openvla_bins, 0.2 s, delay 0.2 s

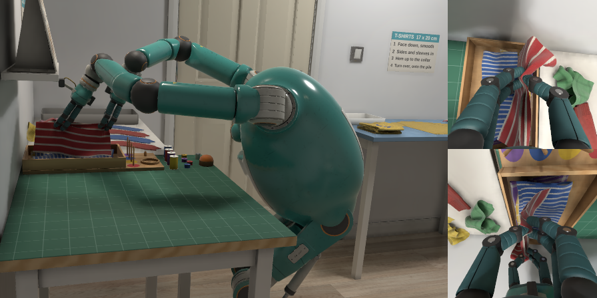R -398 -81 1573, -48 87 13, 32 31 -90, 0, tips 0 3 142, 12 15 145, -12 14 146. L -523 -80 1520, -59 80 8, -31 -32 89, 0, tips 0 8 146, 12 -4 148, -12 -5 147. Base. Camera 412, 6 -97 -22

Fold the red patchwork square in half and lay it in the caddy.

127 121 130 123 127 129 0 128 128 128 128 128 128 128 128 128 127 122 130 124 128 129 0 128 128 128 128 128 128 128 128 128 128 128 128
